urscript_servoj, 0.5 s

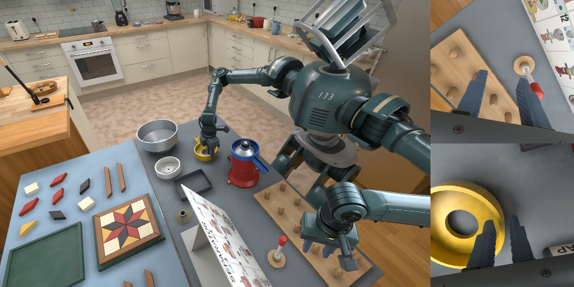R joints 73 58 -92 110 75 -78 -127, 413 -261 48, 0 0 -100, 0 100 0, 18. L joints 97 72 -93 108 -87 92 -100, 420 360 203, 1 -1 -100, 71 -71 1, 38. Torso joints 365. Base. Camera 751 469 779, -35 -69 -64, -88 47 -4
servoj([1.2712, 1.0145, -1.6071, 1.9128, 1.3158, -1.3557, -2.2154]) # right
rq_move(213) # right
servoj([1.6986, 1.2649, -1.6228, 1.8822, -1.5138, 1.6111, -1.7383]) # left
rq_move(168) # left
set_torso([0.365])
set_base([0.000, 0.000, 0.0000])

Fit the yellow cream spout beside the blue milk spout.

servoj([1.2383, 1.0101, -1.6177, 1.8946, 1.2859, -1.3142, -2.2141]) # right
rq_move(255) # right
